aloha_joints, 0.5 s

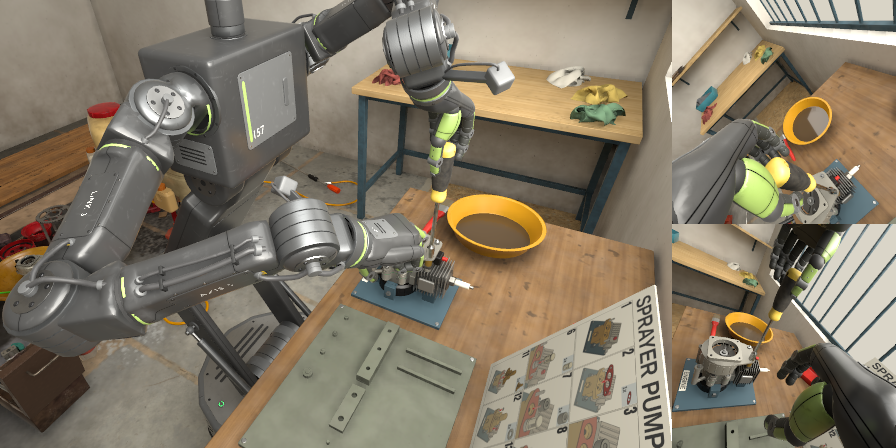R joints 44 63 -35 112 104 -60 -21, 435 -185 1043, -1 34 -94, 52 81 29, 46, tips 15 16 124, 24 78 125, 7 77 125, -10 41 66, -21 39 60. L joints 121 -11 -108 66 108 -115 145, 459 -29 1149, -1 1 -100, -19 -98 -1, 47, tips 14 -16 125, 21 -77 125, 4 -78 125, -12 -78 122, -28 -80 110. Torso joints 453. Base. Camera 604 -639 1476, -40 70 -60, 87 48 -2
[2.119, -0.191, -1.884, 1.146, 1.887, -2.010, 2.532, 0.49, 0.014, -0.016, 0.125, 0.021, -0.077, 0.125, 0.004, -0.078, 0.125, -0.012, -0.078, 0.122, -0.028, -0.080, 0.110, 0.766, 1.101, -0.619, 1.960, 1.823, -1.050, -0.366, 0.48, 0.015, 0.016, 0.124, 0.024, 0.078, 0.125, 0.007, 0.077, 0.125, -0.010, 0.041, 0.066, -0.021, 0.039, 0.060, 0.453, 0.000, 0.000, 0.000]

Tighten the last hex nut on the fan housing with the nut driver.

[2.119, -0.196, -1.881, 1.144, 1.889, -2.011, 2.536, 0.41, 0.015, -0.022, 0.124, 0.021, -0.073, 0.125, 0.004, -0.073, 0.125, -0.012, -0.073, 0.122, -0.028, -0.077, 0.110, 0.766, 1.100, -0.619, 1.960, 1.823, -1.050, -0.367, 0.48, 0.015, 0.016, 0.124, 0.024, 0.078, 0.125, 0.007, 0.078, 0.125, -0.010, 0.041, 0.065, -0.021, 0.039, 0.060, 0.453, 0.000, 0.000, 0.000]
